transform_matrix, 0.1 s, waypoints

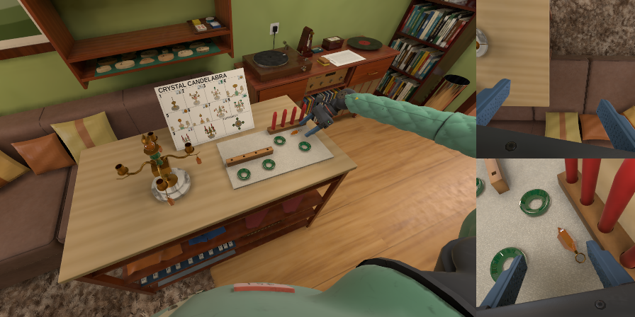R 784 -483 58, 5 69 -72, 100 -7 0, 76. L 538 598 556, 0 0 -100, 0 100 0, 110. Base. Head -9 50. Camera 136 -70 706, 63 -7 -78, -16 -99 -4
right matrix: 0.050 0.998 0.046 0.784 0.718 -0.068 0.693 -0.483 0.694 -0.001 -0.720 0.058; gripper: 0.076
left matrix: -1.000 -0.001 -0.003 0.538 -0.001 1.000 0.000 0.598 0.003 0.000 -1.000 0.556; gripper: 0.110
base: 0.000 0.000 0.000
head: -0.163 0.875

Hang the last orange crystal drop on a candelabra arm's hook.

right matrix: 0.050 0.998 0.047 0.786 0.719 -0.068 0.692 -0.473 0.693 -0.001 -0.721 0.047
left matrix: -1.000 -0.006 -0.007 0.537 -0.006 1.000 0.005 0.600 0.006 0.005 -1.000 0.557
head: -0.156 0.874
